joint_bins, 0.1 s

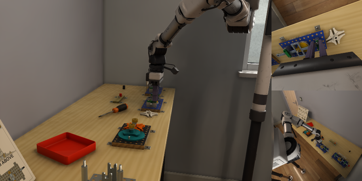R joints -87 107 123 127 96 54 129, 538 204 58, 0 1 -100, -23 97 1, 15. Torso joints 615. Base. Camera 108 1233 350, 45 -87 -23, -89 -46 3

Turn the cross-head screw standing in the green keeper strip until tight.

126 126 127 128 129 129 86 34 128 128 128 128
